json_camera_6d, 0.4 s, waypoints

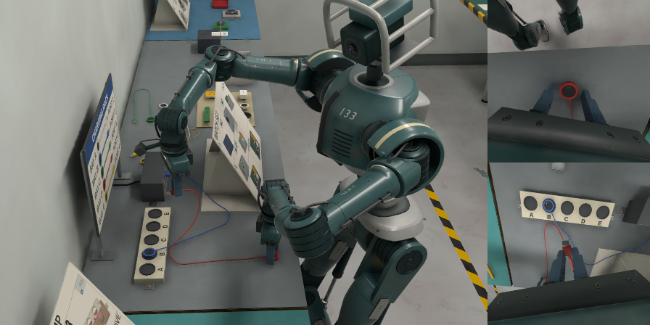R -178 71 1542, -1 84 55, -38 -51 77, 14. L 79 247 1582, -1 83 56, -24 54 -81, 48. Base. Camera 1951, 0 -83 -56
{"right": {"position": [-0.178, 0.071, 1.542], "rotation": [-0.926, 0.203, -0.318, -0.377, -0.511, 0.772], "gripper": 0.014}, "left": {"position": [0.079, 0.247, 1.582], "rotation": [0.972, 0.136, -0.194, -0.237, 0.540, -0.807], "gripper": 0.048}, "base": [0.000, 0.000, 0.000]}

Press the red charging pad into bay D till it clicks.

{"right": {"position": [-0.176, 0.072, 1.542], "rotation": [-0.920, 0.210, -0.330, -0.391, -0.509, 0.767], "gripper": 0.000}, "left": {"position": [0.079, 0.253, 1.587], "rotation": [0.973, 0.132, -0.187, -0.229, 0.541, -0.809], "gripper": 0.048}, "base": [0.000, 0.000, 0.000]}
